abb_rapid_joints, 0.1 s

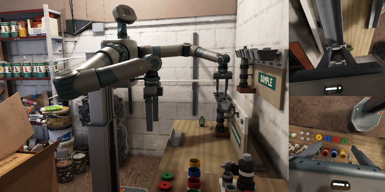R joints -31 73 37 132 82 -103 32, 339 -511 342, 0 0 -100, 0 100 0, 128. L joints 96 37 -108 80 -92 84 -47, 703 332 329, 0 21 -98, -100 -1 0, 48. Torso joints 860. Base. Camera 522 -1449 640, -22 96 -18, 97 22 -3
T_ROB_R: MoveAbsJ [-30.8,73.0,36.8,132.0,82.2,-103.2,31.6], vmax, fine, tool0;
T_ROB_R: g_MoveTo 128.0;
T_ROB_L: MoveAbsJ [95.5,36.7,-108.2,79.6,-92.1,84.5,-46.6], vmax, fine, tool0;
T_ROB_L: g_MoveTo 47.7;
Set_torso [859.5];
Set_base [0.0,0.0,0.0];

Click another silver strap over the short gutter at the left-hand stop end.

T_ROB_R: MoveAbsJ [-30.8,73.0,36.8,132.2,82.2,-103.2,31.7], vmax, fine, tool0;
T_ROB_L: MoveAbsJ [96.9,43.2,-108.1,87.6,-93.6,83.6,-40.2], vmax, fine, tool0;
Set_base [-0.1,0.0,0.0];
